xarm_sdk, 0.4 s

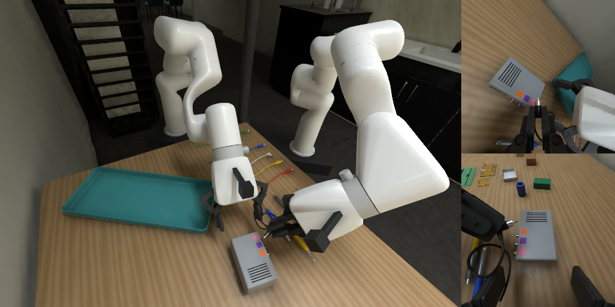R 655 88 956, 62 33 -71, 47 -88 0, 89. L 680 177 1001, 12 -72 -69, -44 -66 61, 10. Camera 938 95 1413, -74 -10 -66, -18 98 5
right.set_servo_cartesian([655.5, 88.2, 955.9, 179.9, -44.9, 28.3])
right.set_gripper_position(847)
left.set_servo_cartesian([680.2, 177.0, 1001.1, 138.4, -23.5, -14.4])
left.set_gripper_position(93)

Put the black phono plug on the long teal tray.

right.set_servo_cartesian([600.8, 15.9, 1008.9, 179.9, -45.2, 25.7])
left.set_servo_cartesian([662.2, 103.0, 1017.0, 139.0, -19.0, -8.9])
left.set_gripper_position(4)
